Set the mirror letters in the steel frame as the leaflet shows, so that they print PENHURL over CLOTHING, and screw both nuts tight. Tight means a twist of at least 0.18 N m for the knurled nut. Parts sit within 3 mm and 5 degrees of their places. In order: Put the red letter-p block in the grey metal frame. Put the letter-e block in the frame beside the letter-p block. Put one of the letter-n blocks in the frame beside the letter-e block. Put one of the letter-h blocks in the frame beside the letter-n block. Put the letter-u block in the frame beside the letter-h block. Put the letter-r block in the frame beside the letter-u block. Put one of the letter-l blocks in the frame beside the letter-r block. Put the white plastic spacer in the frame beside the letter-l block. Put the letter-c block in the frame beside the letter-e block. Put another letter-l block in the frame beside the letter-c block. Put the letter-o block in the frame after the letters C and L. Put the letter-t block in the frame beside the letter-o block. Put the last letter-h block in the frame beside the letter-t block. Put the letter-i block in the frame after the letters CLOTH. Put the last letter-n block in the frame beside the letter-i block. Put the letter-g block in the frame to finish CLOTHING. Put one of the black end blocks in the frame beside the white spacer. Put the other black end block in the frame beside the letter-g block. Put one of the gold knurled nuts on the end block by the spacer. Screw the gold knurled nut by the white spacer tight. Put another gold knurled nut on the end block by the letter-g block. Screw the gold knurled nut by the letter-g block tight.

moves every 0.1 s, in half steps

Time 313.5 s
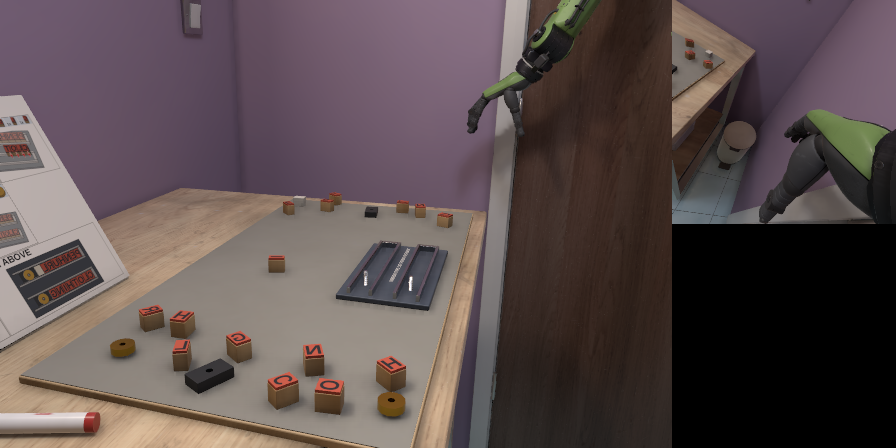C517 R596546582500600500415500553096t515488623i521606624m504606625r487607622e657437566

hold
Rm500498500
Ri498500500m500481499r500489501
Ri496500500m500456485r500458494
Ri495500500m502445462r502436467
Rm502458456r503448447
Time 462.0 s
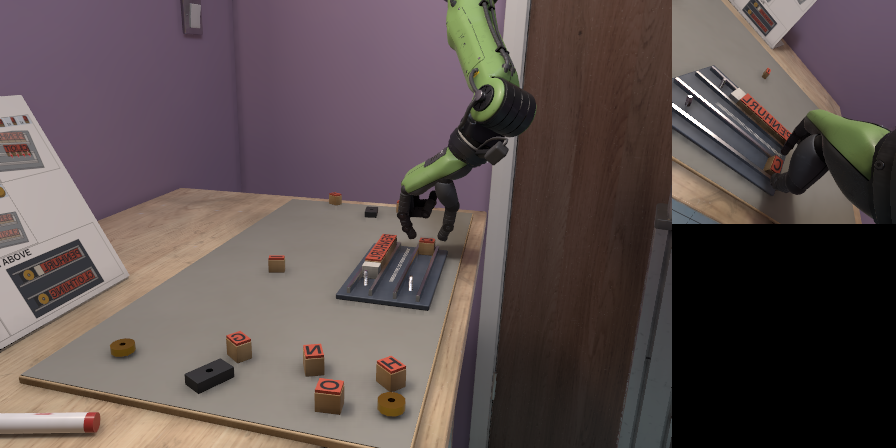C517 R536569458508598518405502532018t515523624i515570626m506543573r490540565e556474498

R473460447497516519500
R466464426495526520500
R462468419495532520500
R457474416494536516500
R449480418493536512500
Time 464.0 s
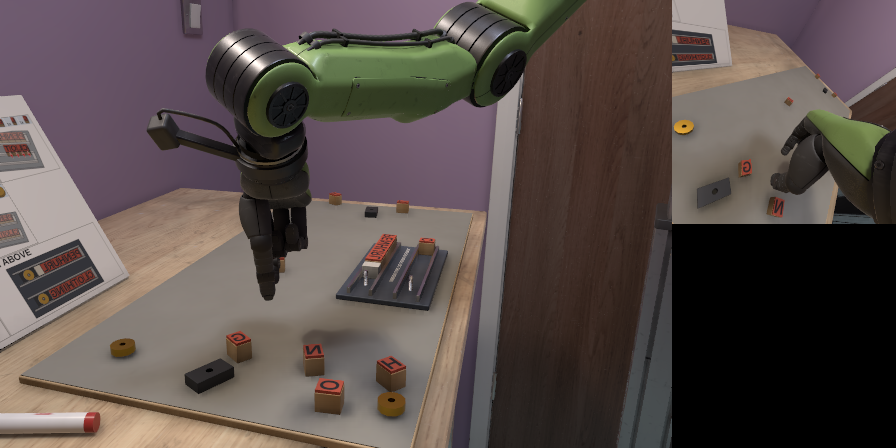C517 R483559384503600492505508600019t515523624i515570626m507544574r490541566e539503410

R535502429500536492500
R553508434504536493500
R563514440509536494500
R575520447515536496500
R579520454518534497500
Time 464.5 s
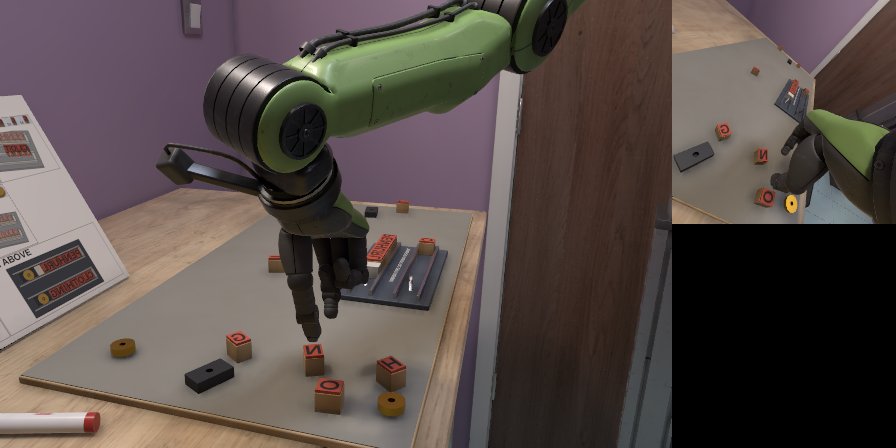C517 R497562369506600496534502594019t515523624i515570626m507544574r490541566e540495390

R574518466518528499500
R558514476515520500500
R534508489508512500500
hold
R500500500
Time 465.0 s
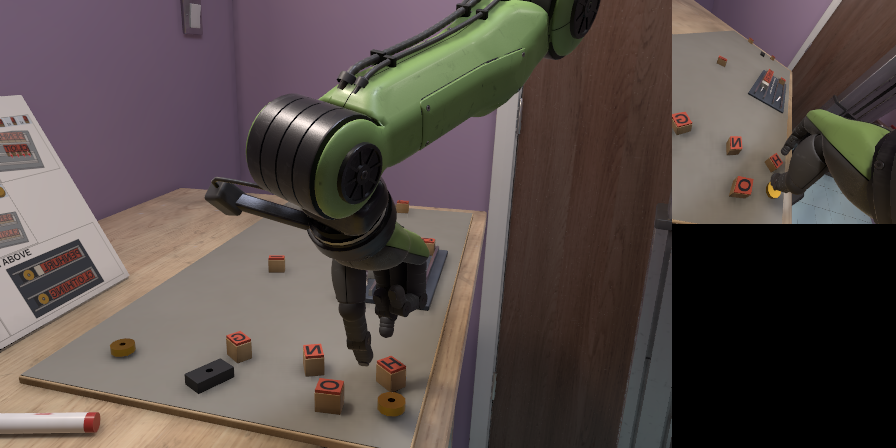C517 R509565364506600506549492587019t515523624i515570626m507544574r490541566e544492382

hold
R500500500500500500500
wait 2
B502500495
B505500484
B508500470
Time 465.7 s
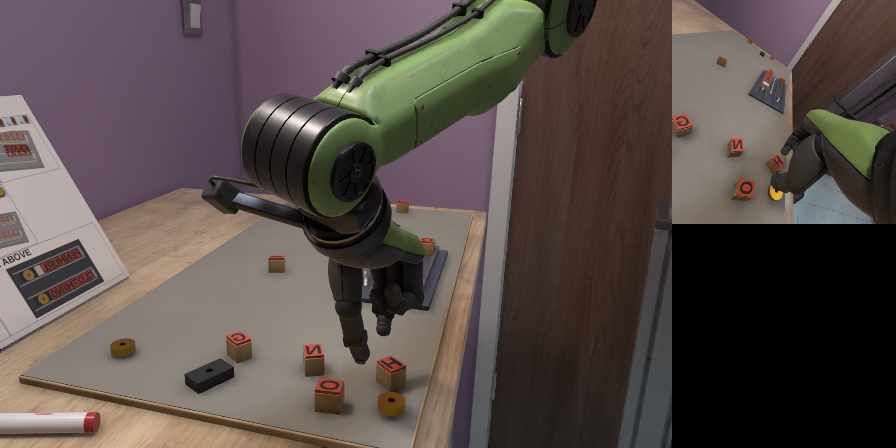C517 R508565366506600506550492586019t515523624i515570626m507544574r490541566e543491383

R496502501 B511500458
B514499448
R499500502 B517499439
B519499432
R500500500 B521499426
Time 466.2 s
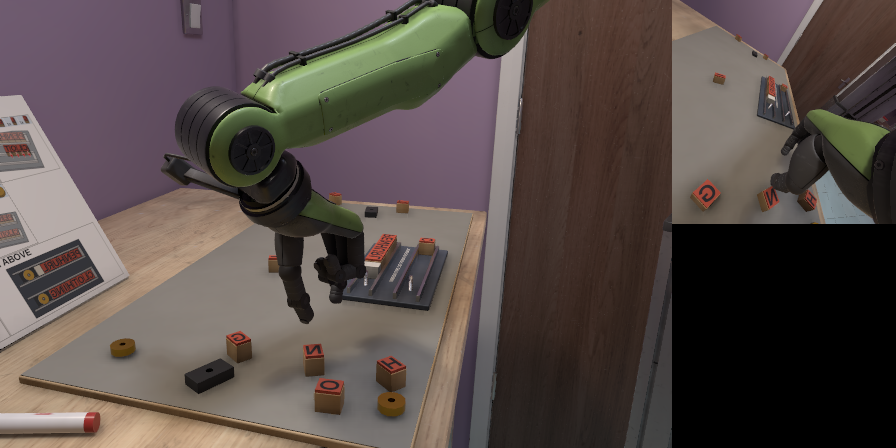C517 R495565387508600504566492575019t515523624i515570626m507544574r490541566e533492397

R498500501 B522498420
R499500502 B523498417
B523498418
B523498420
B522498422
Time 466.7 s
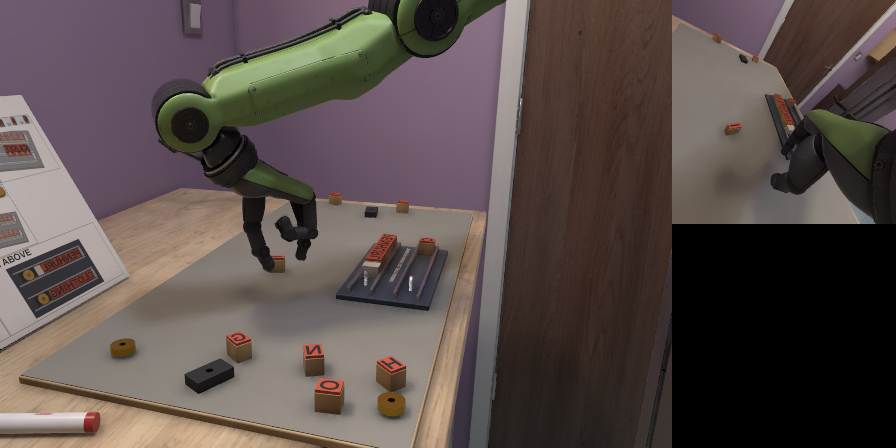C517 R483565423509600502585492553019t515523624i515570626m507544574r490541566e522491421

B520498428
B518499435
B516499444
R501498498 B513499453
B510499463
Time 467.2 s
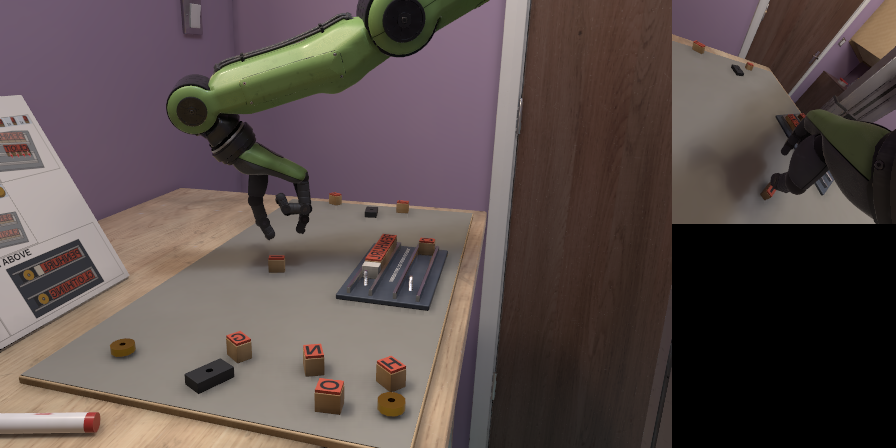C517 R481565451509600500594492533019t515523624i515570626m507544574r490541566e519491441

B507499475
R501500498 B504500487
R501500496 B501500492
B499500485
R502498499 B499500470
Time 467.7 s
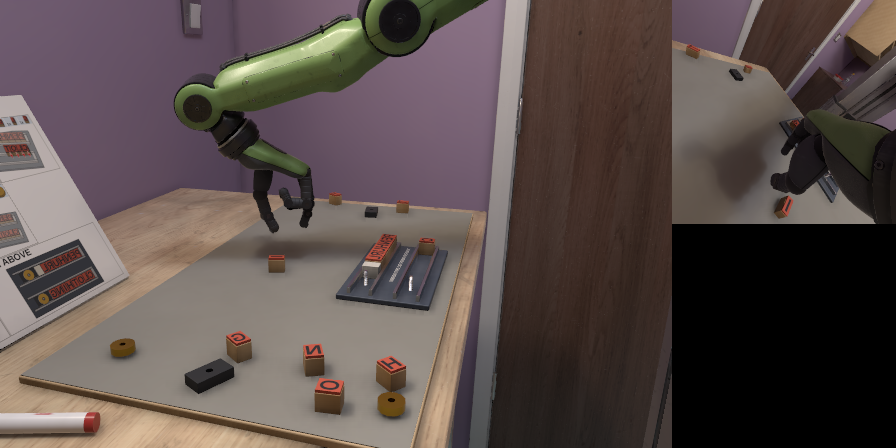C517 R482565458509600500596492527019t515523624i515570626m507544574r490541566e520491446

R502500506 B500500454
B500500442
B500500433
R500500500 B500500427
R502498499 B500500423
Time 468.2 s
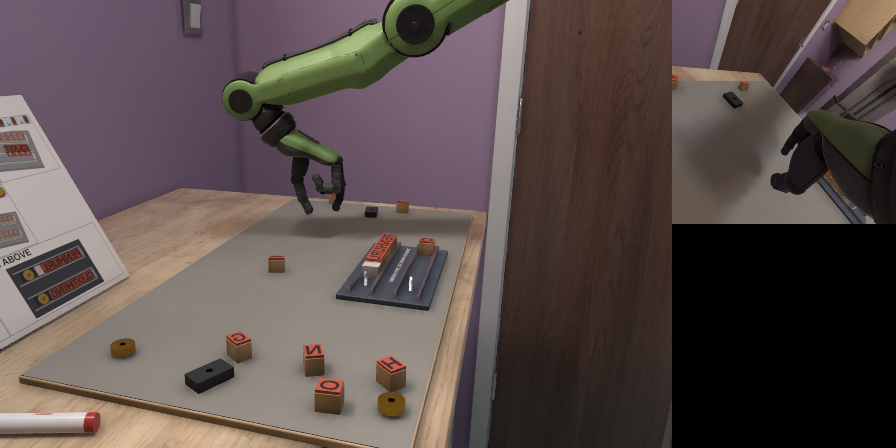C517 R497565486508600498599492506019t515523624i515570626m507544574r490541566e531491466

B500500422
B500500424
B500500429
B500500437
B500500448
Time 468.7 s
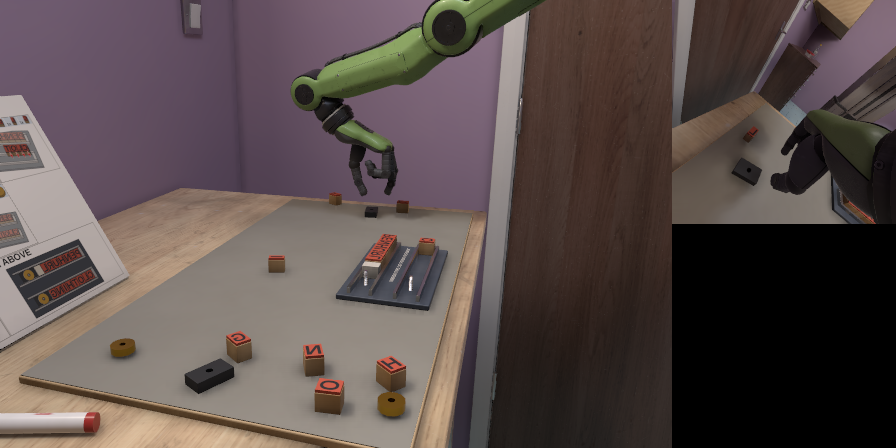C517 R522565515508600495598492480019t515523624i515570626m507544574r490541566e550491487

B500500461
B500500475
R497500497 B500500489
R497500495
hold
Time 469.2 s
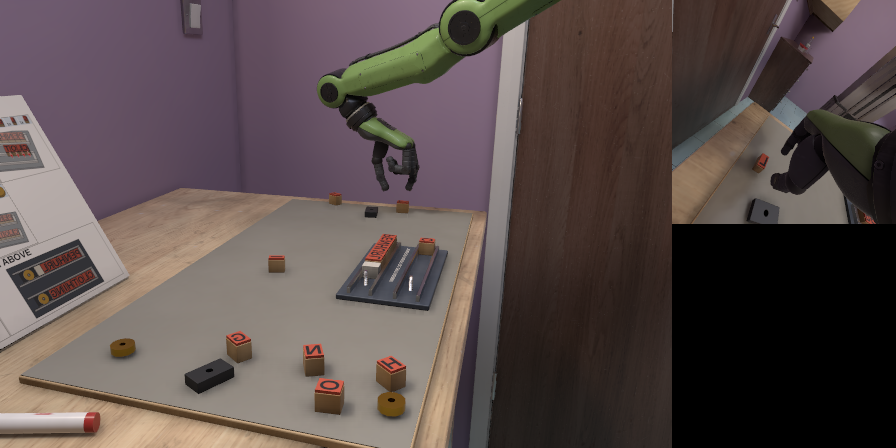C517 R531565523507600495596492472019t515523624i515570626m507544574r490541566e556491493

hold
hold
hold
R511510510502500501500
R519520518507498502500
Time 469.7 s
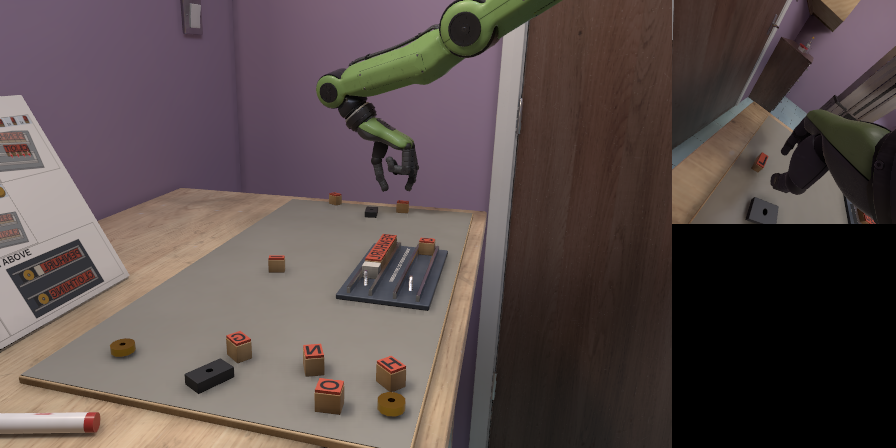C517 R531566523507600496596492473019t515523624i515570626m507544574r490541566e557492492

R524528519512498505500
R518528512514498507500
R512528507510498506500
R505526503t500504500i500495500
R498520501501500502500t500505500i500494500
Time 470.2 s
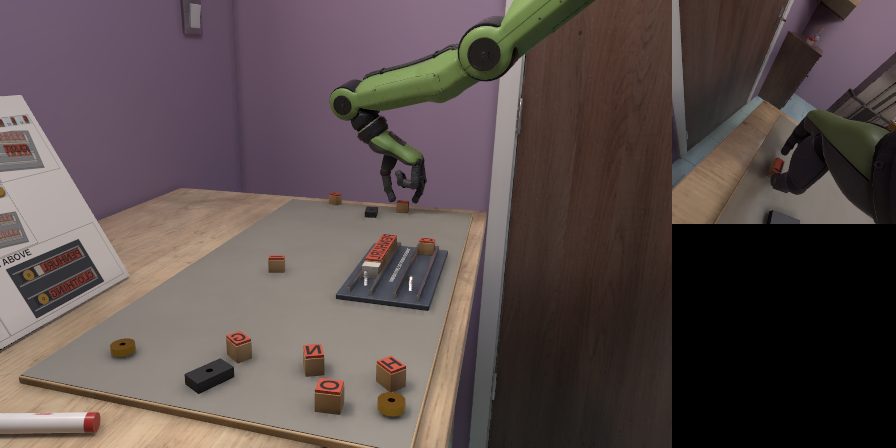C517 R536573526503600504596498474018t515524624i515569626m507544574r490541566e564501492

R496512501t500505500i500494500
Rt500504500i500493500
Rt500504500i500496500
Rt501504499i501494498
Rt501511497i502488496m500500498r500500498
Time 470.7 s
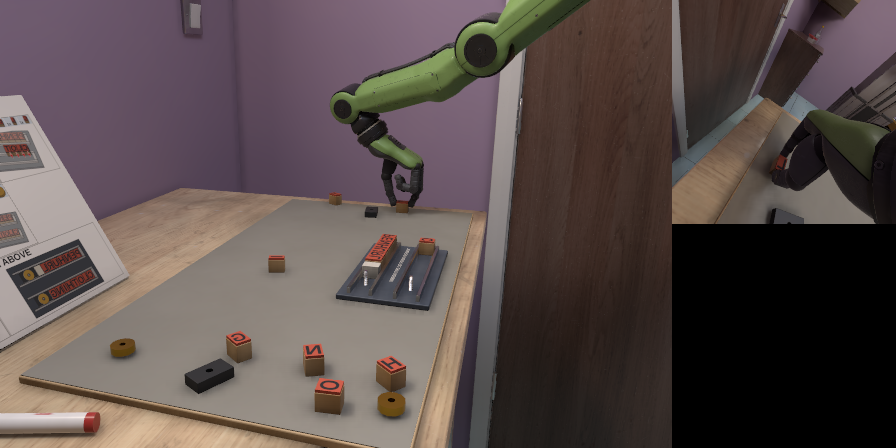C517 R535574526502600504596499473011t515528625i515564626m507544574r490541566e563499492

Rt502519494i503481493m500500497r500500497
Rt502521493i503481493m500500497
Rt502521493i504480493m500500497r500500497
R499492498m500500497r500500497
R499484498499500498500m500500497
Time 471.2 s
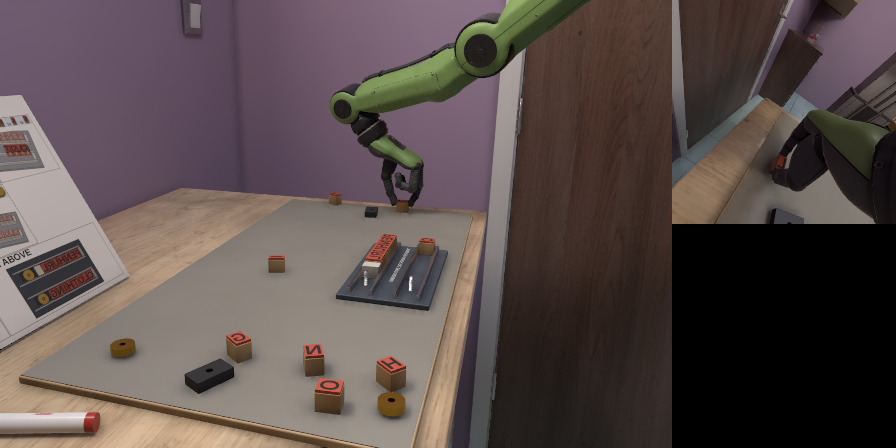C517 R535574526502600504596499473009t515530624i517563626m507544570r490541561e563500492

R498470501495500495500m500500497r500500497
R498460507490502492500
R494458518484496496500i501479492m500500497r500501497
R496462530482488503500
R496470540486478510500t503519494m500500497r500501498
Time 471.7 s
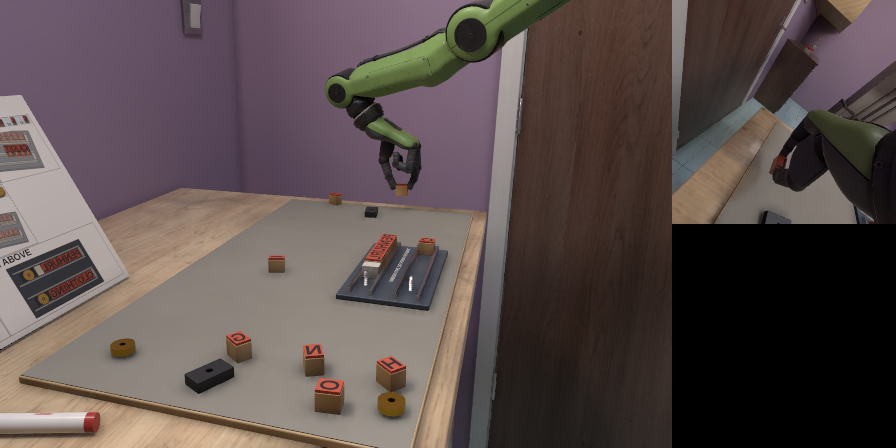C517 R534565529505600494597494477009t515530624i515563626m507544565r490541557e560492496

R500478548490470515500
R505486550494466518500
R507488550496466516500m500501499r500501499
R512490544498464515500
R517490541501464512500
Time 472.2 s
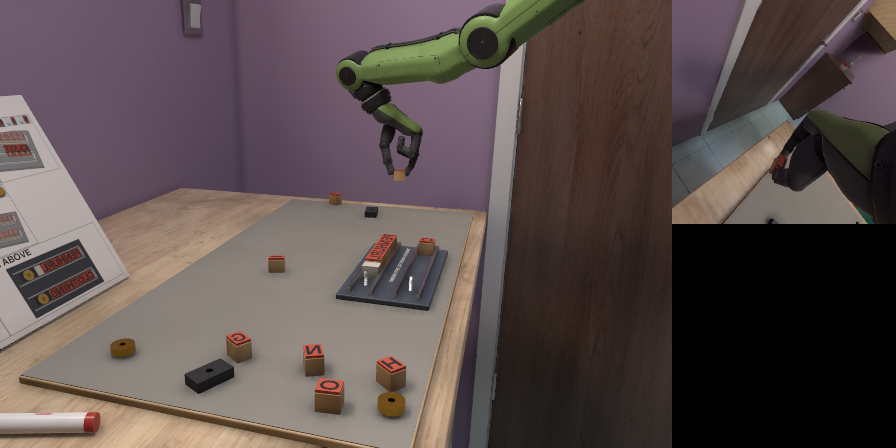C517 R535561541494599487600507506009t515529624i515563625m507545563r490543556e568497500

R523496533503462510500
R528496528504462507500
R534500518507462504500
R536502511509462504500
R537504500509462502500
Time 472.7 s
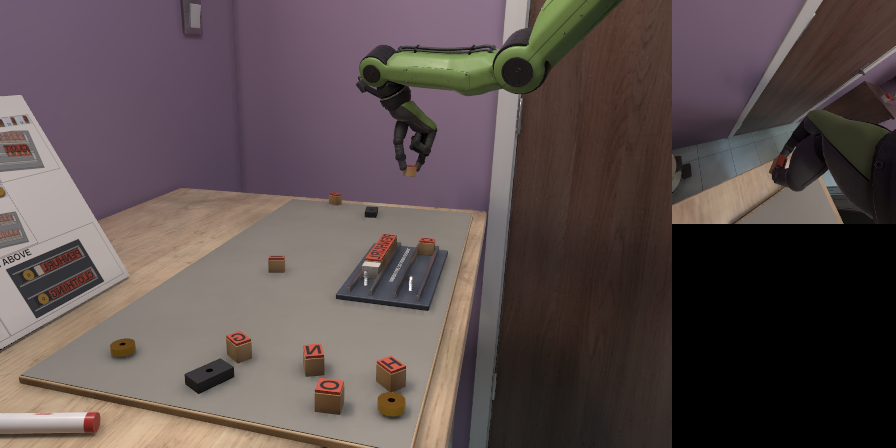C517 R542560548492599489591512539009t516529624i515563625m507545563r490543555e584507501

R540504494509464502500
R540506485508464500500
R540506479508462500500
R541504475508462500500
R540502471508462500500
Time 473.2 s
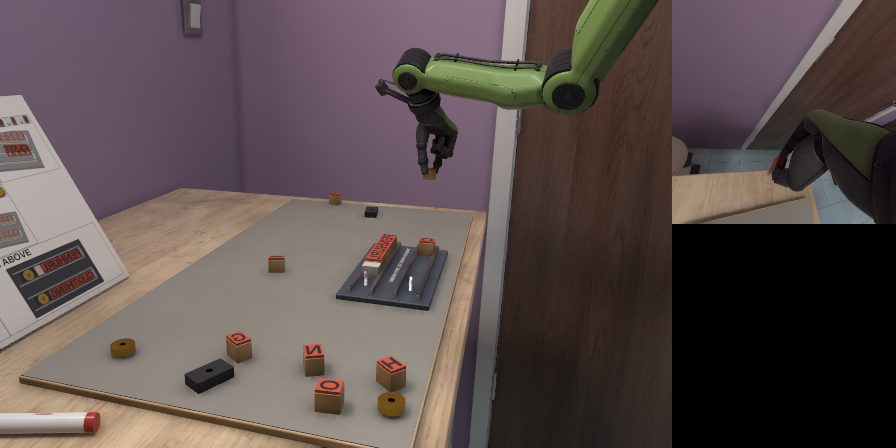C517 R552561545494600494575509566009t516529624i515563625m507545563r490543555e605515499

R539502467506462500500
R538502465506462500500
R538502465506462500500
R539500467506462500500
R537498469506462500500
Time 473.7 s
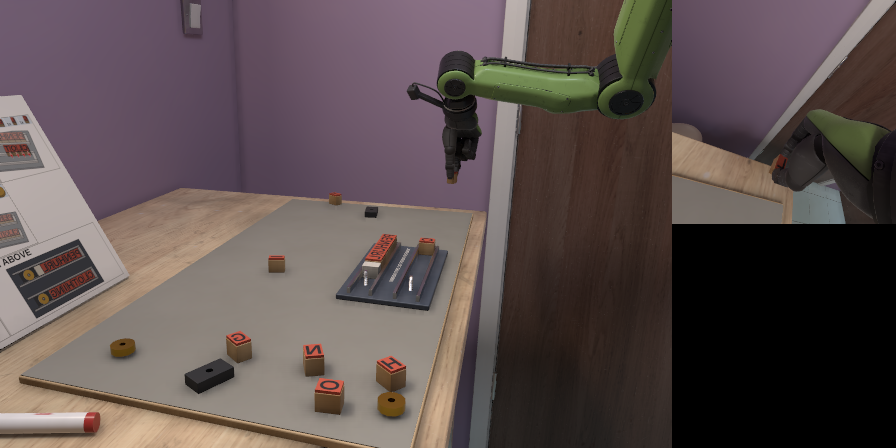C517 R563562536495600499545504589009t516529624i515563625m507545563r490543555e627516498

R536498472506462500500
R534498479506462500500
R533498483507464502500
R530498488506464500500
R529498492506462500500
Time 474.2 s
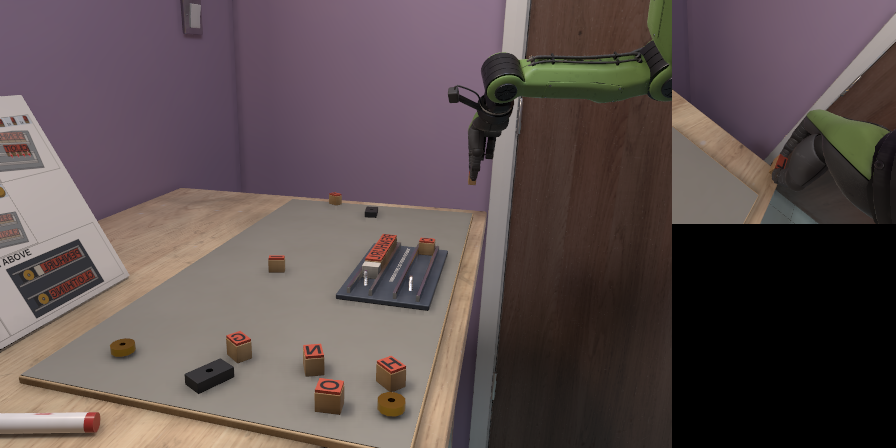C517 R572561532494600503513498599009t516529624i515563625m507545563r490543555e647507500

R526500497506462500500
R525502502506462498500
R523504502504462499500
R521506503501462498500
R519508501499462496500
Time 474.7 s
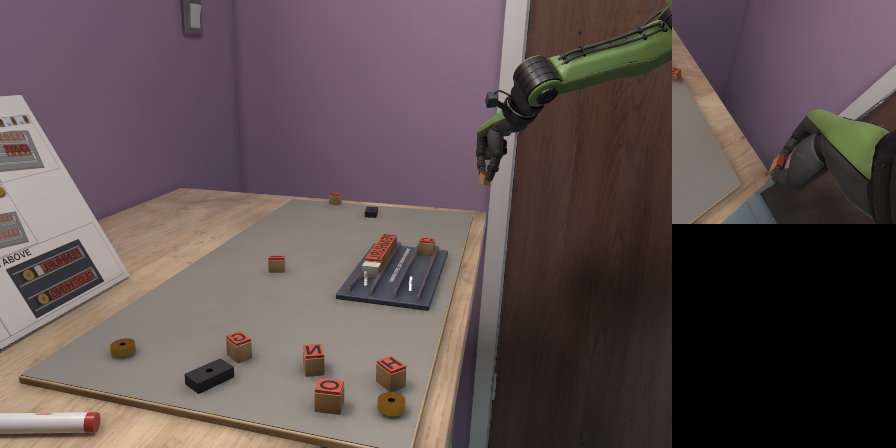C517 R579561532493600505479493597009t516529624i515563625m507545563r490543555e658489510

R518510497497462497500t501520494
R515510494495468497500
R512508493495476497500
R507504494497486497500
R503500497498494499500
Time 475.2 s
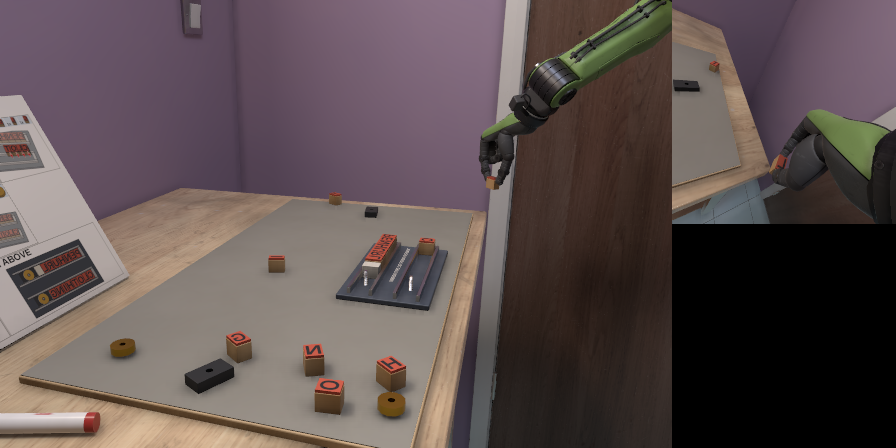C517 R582563531496600501455497589009t515529624i515562625m507545563r490543555e658476518

hold
hold
B499500500
B491500500
B477500500
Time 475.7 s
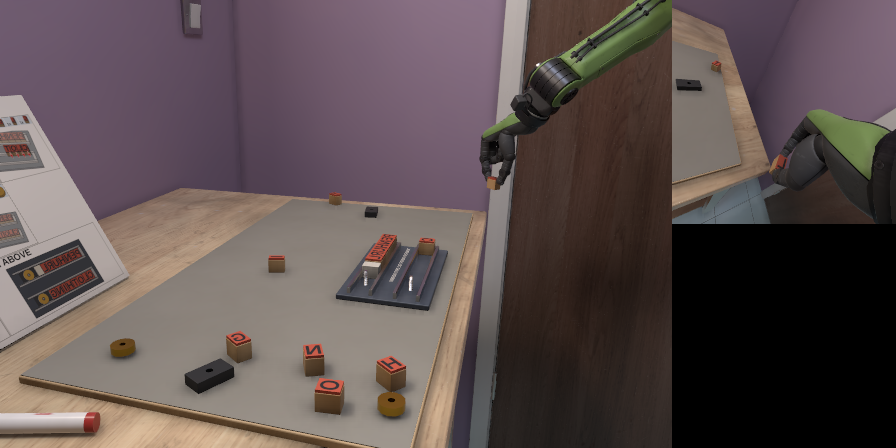C517 R583563531496600500454498589009t515529624i515562625m507545563r490543555e658474519

B460500501
B449500501
B443500501
B445500501
B453500502
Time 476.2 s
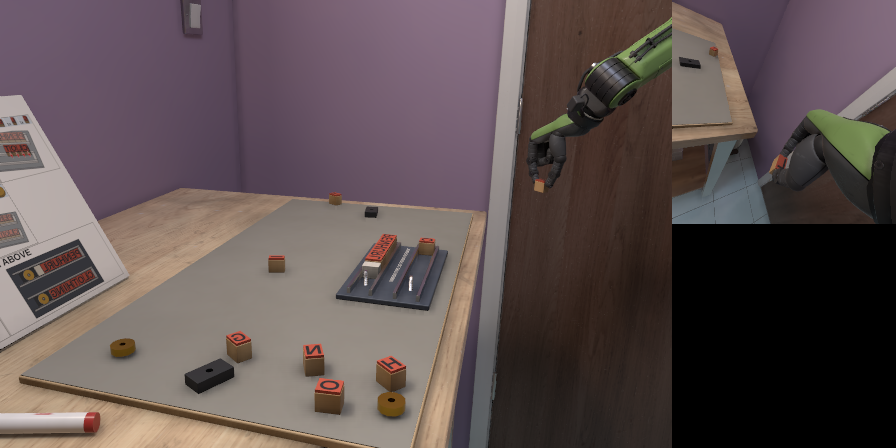C517 R607563523495600500454498589009t515529624i515562625m507545563r490543555e682474512

B466500501
B483500501
B495500505
B501500514
B501500526
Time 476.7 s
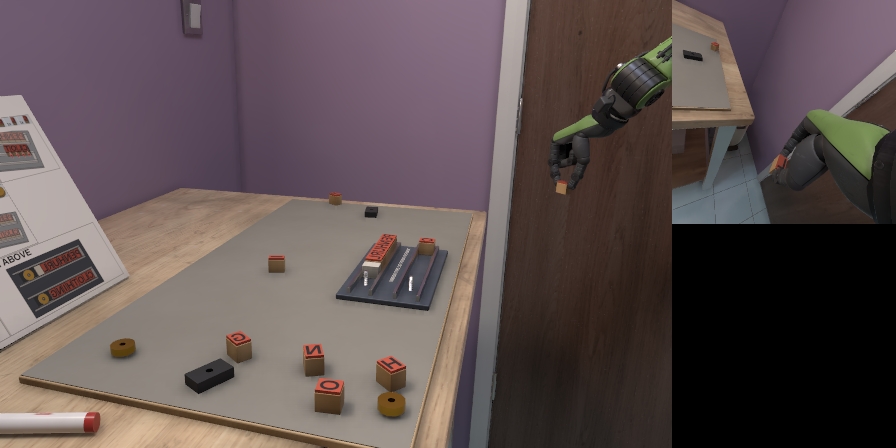C517 R613563520495600500453498588009t515529624i515562625m507545563r490543555e688474510

R499500498 B501500538
B500500549
R499500498 B500500558
R496500499 B500500566
R496500499500500500500 B500500573
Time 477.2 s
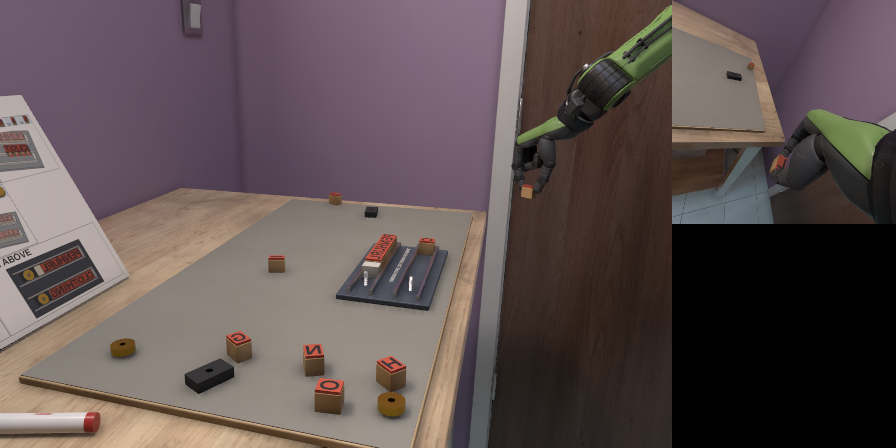C517 R591563511495600499438498578009t515529624i515562625m507545563r490543555e668475514

B500500579
B500500582
B500500583
B500500583
B500500581
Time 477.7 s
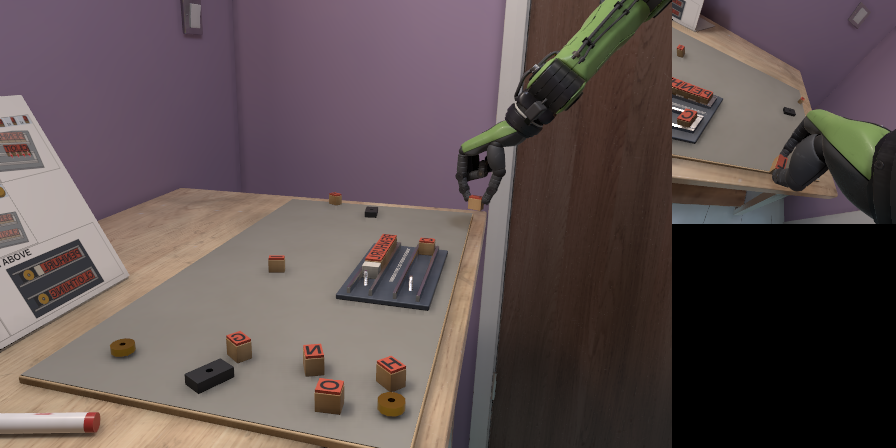C517 R560563488496600498418498557009t515529624i515562625m507545563r490543555e633475513

B500500577
B500500571
B500500563
B500500555
B500500544
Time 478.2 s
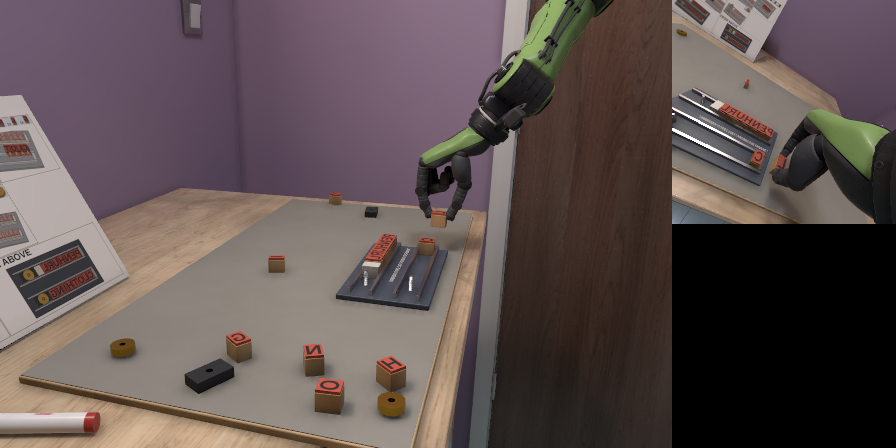C517 R541563463496600497407498535009t515529624i515562625m507545563r490543555e605475505

B500500534
R501500502 B500500522
hold
hold
hold
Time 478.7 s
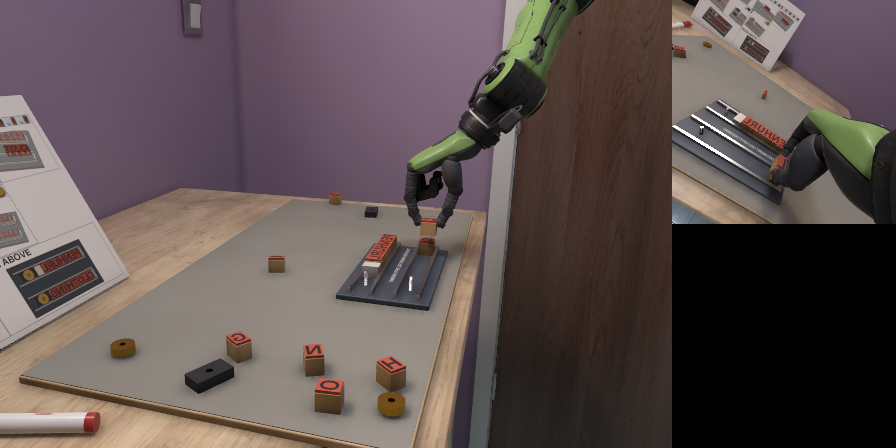C517 R536563455497600497404498529009t515529624i515562625m507545563r490543555e597475501

R499506498 B500500500
R497514495500498500500
R497522495
R497522497
R499518498
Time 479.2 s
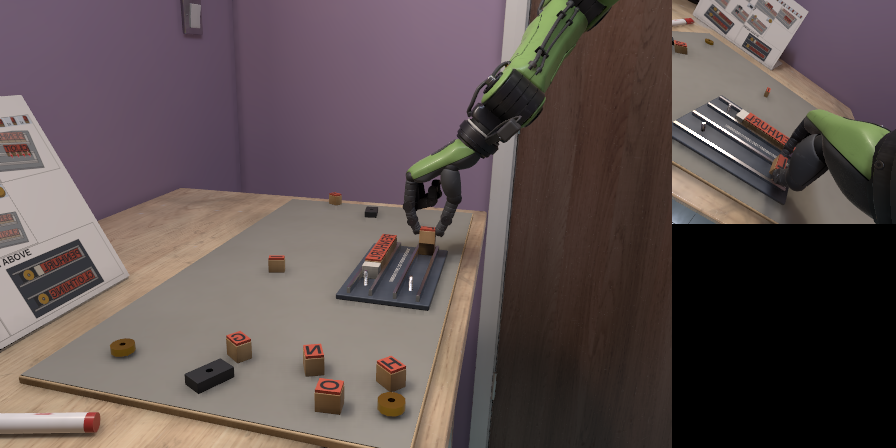C517 R536567454497600497404498528009t515529624i515562625m507545563r490543555e602482499

R500512500
hold
hold
hold
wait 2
R497502497502500499500
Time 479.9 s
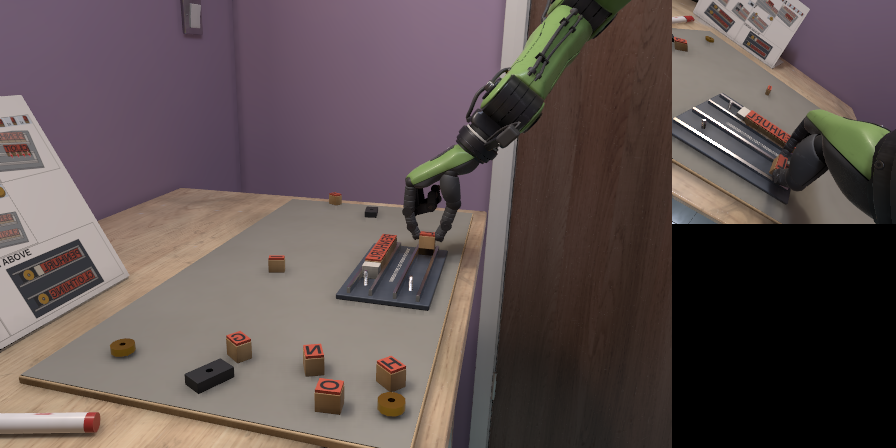C517 R536569454497600496404498528009t515529624i515562625m507545563r490543555e604484498

R495504495
R497504497502500499500
R500506500
R501508502
R499510502
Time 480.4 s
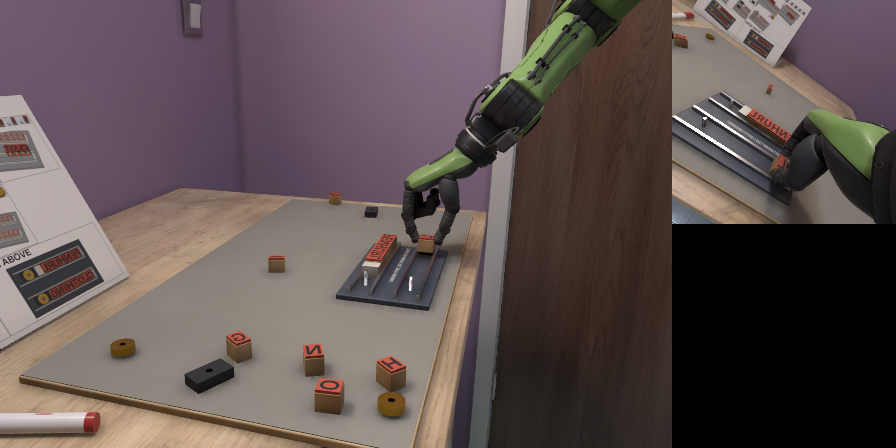C517 R535570454497600498404498528009t515529624i515562625m507545563r490543555e606488497

R498512501
R500512500
R501508502
R501504504500500500500
R501502504
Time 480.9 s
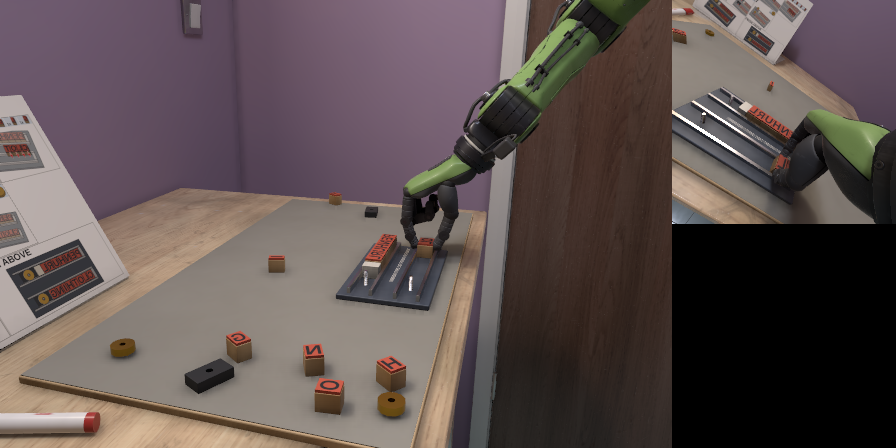C517 R535573455498600498404498528009t515529624i515562625m507545563r490543555e607490496

R501502504
hold
hold
Rt501515495i503485495
Rt500505499i501495499
Rt500499500i500501500
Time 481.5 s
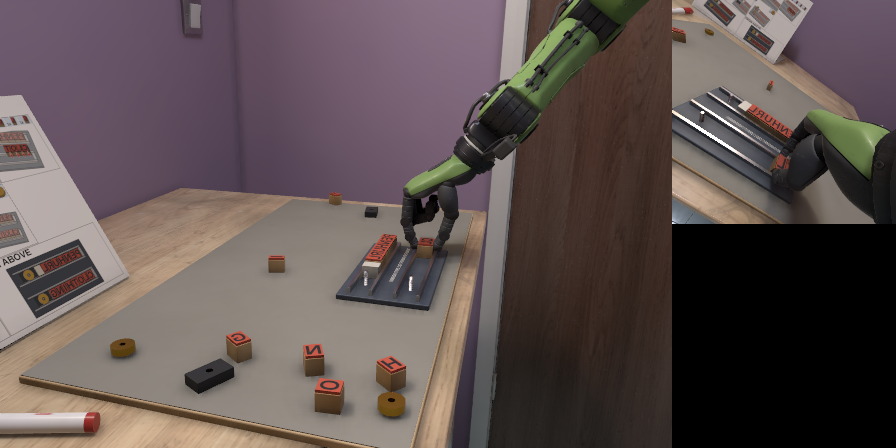C517 R535573455498600497404499528010t516529624i516563626m507545563r490543555e607490496

Rt500498500i499502500
Rt500497500i500503500
Rt500496500i500504500
Rt500495500i500506500m500498503r500498505
Rt500497500i500504500m500499506r500497506
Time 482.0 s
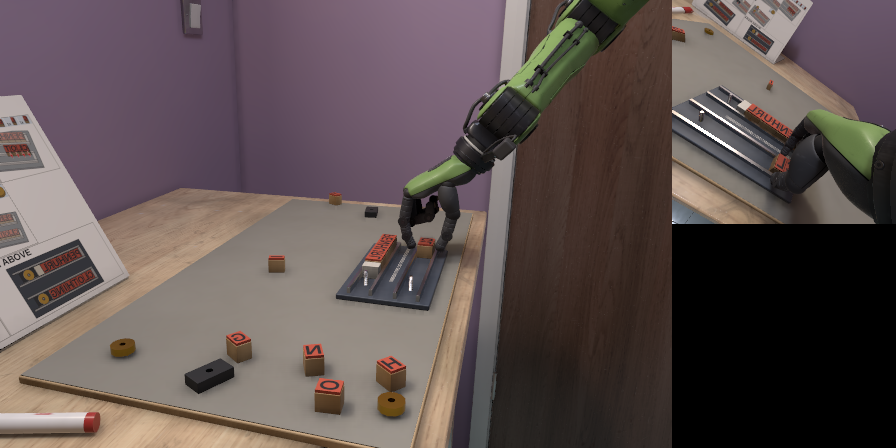C517 R535573455498600498404499528018t515523624i515570626m507544565r490541558e607490496

Rr500497507
Rm499500506r500500506
R499496498m499500506
R499482496m500500502
R496468493501502502500m500500502r500500501
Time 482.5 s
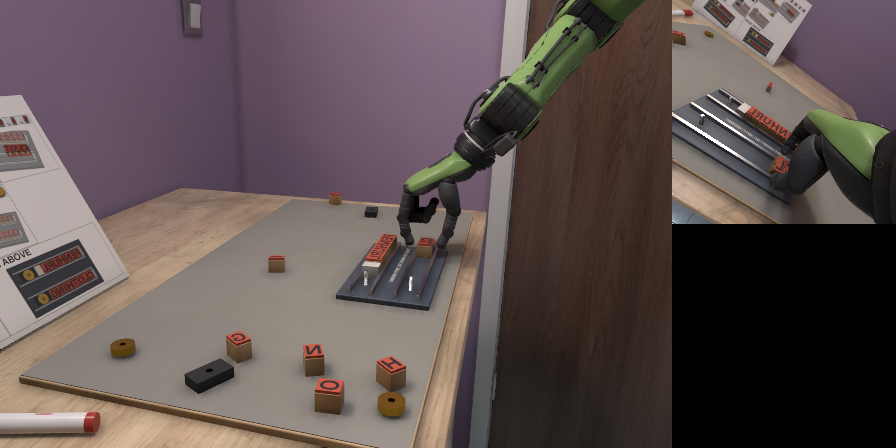C517 R535570455497600498404498528019t515523624i515571626m506544572r490541565e606488496

R478462479498510507500m500500502
R455464464497520511500m500500502
R432466456493528512500
R418472458491532513500
R411488468488534509500
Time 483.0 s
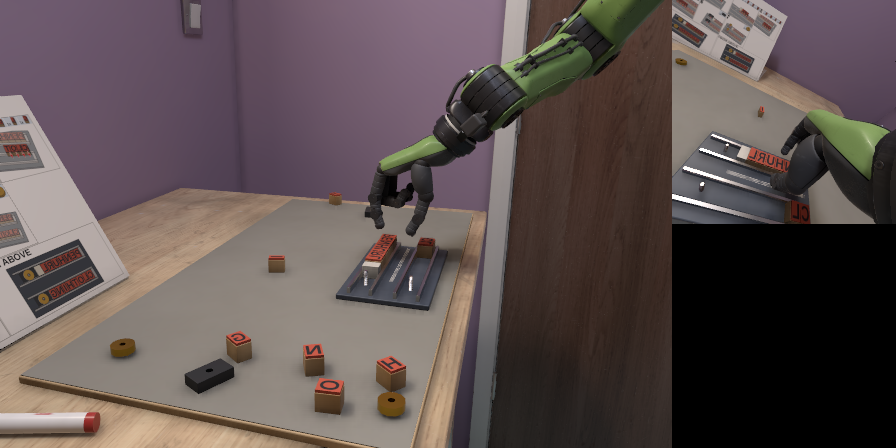C517 R520562445487599494413492548019t515523624i515571626m506543574r490540566e603499488

R413506476487534506500
R428514486486528504500
R446512492488522503500
R470506498494514502500
hold
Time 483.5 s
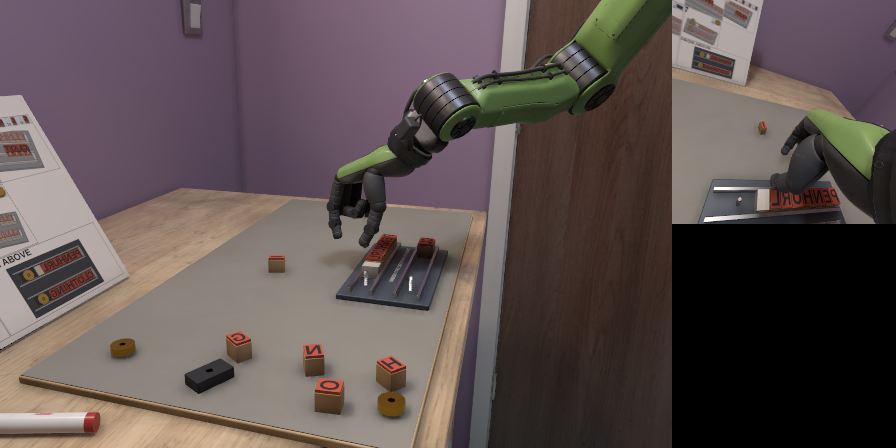C517 R506565442484598488424496565019t515523624i515571626m506543574r490540566e595512473

hold
hold
B500500501
B500500508
B500500521
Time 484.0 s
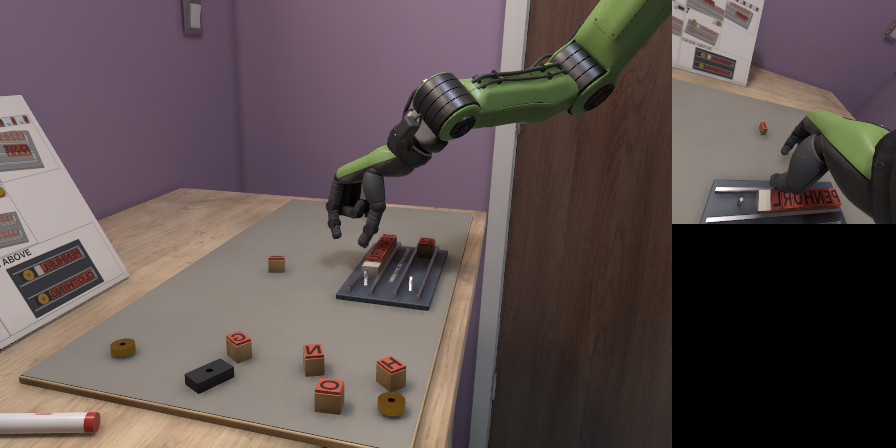C517 R506565441484598488424495564019t515523624i515571626m506543574r490540566e595512473

R499500498 B500500537
R499500496 B500500551
B500500562
R499500496500500500500 B500500571
B500500576
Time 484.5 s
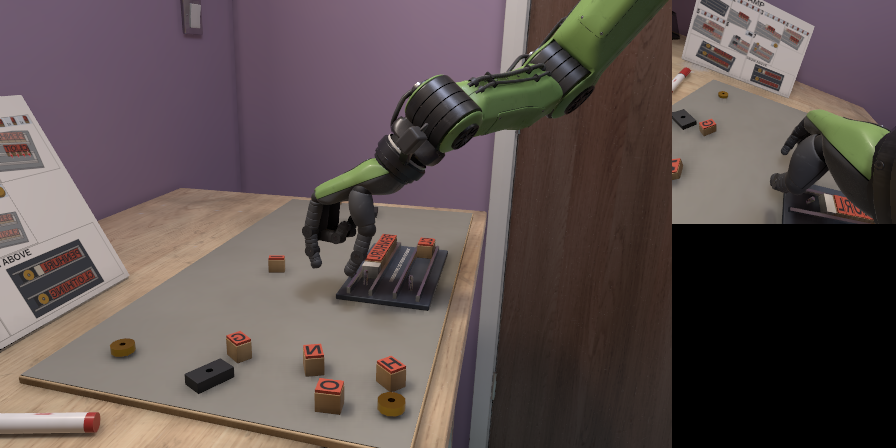C517 R499565408487598484412495547019t515523624i515571626m506543574r490540566e581512460

B500500577
B500500575
B500500571
B500500562
B500500551
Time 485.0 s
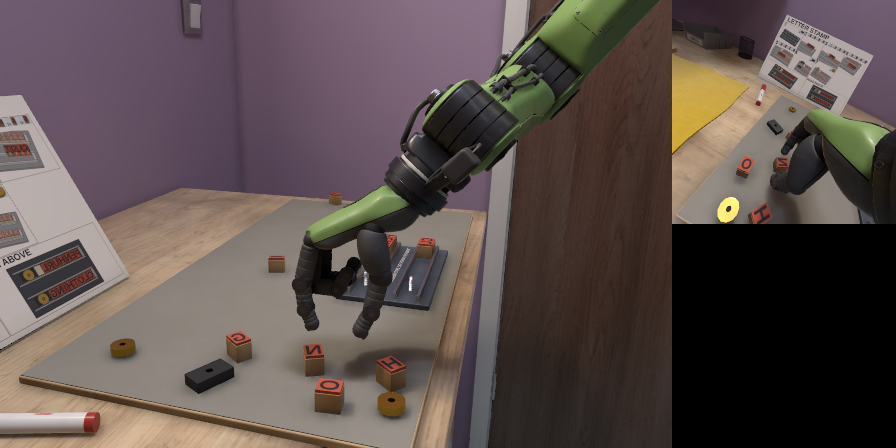C517 R500565370491598481403495523019t515523624i515571626m506543574r490540566e567512440

B500500537
R501498502 B500500522
hold
R501500504
hold
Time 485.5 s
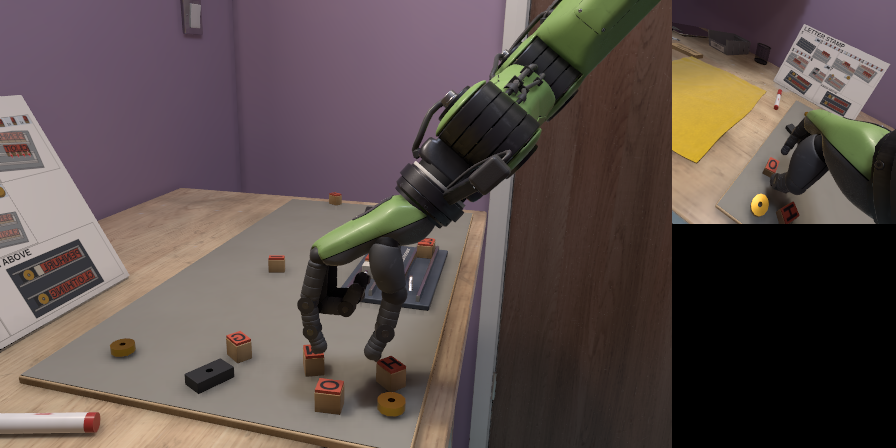C517 R502565362492598481402495518019t515523624i515571626m506543574r490540566e564512433

hold
hold
R491512496
R482524494499500498500
R482530494
